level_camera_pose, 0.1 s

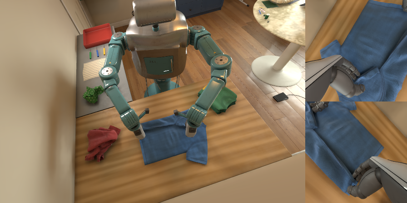R -164 785 333, -17 79 59, 23 62 -76, 25, tips 15 27 124, 21 66 125, 4 67 125. L 108 784 338, 2 77 64, 2 -64 77, 25, tips 15 -27 124, 21 -67 125, 4 -67 125. Base. Camera 818, -10 83 55, 99 12 0
R459696333483579559523562424025t500500500i500500500m500500500 L527696335502577564502436577025t500500500i500500500m500500500 B500500500

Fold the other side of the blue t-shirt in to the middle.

R459696332484581556523558422025t500499501 L527696333501578562501438578025i500499500
